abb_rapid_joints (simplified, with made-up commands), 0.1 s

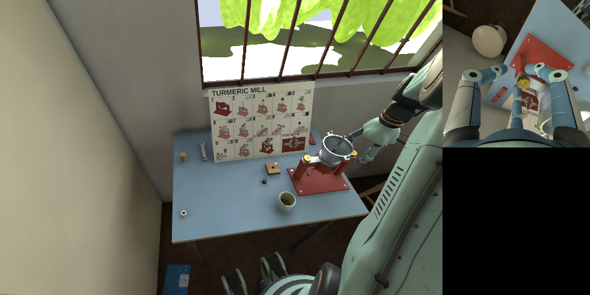R joints 57 25 97 11 53 -141, 264 -423 145, 0 0 -100, 22 98 0, 40, tips 0 -26 147, 22 13 147, -27 18 148. Torso joints 192. Base. Camera 50 184 676, 60 -23 -77, -35 -94 0
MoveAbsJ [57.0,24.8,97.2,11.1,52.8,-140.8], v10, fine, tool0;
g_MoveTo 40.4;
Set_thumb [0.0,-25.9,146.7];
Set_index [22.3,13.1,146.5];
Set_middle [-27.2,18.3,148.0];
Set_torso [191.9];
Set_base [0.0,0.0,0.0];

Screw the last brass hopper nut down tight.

MoveAbsJ [55.2,26.2,94.2,10.4,54.0,-138.3], v150, fine, tool0;
g_MoveTo 31.2;
Set_thumb [0.0,-26.4,146.6];
Set_index [22.3,12.9,146.6];
Set_middle [-17.6,6.2,143.8];
Set_base [0.0,-0.1,0.0];
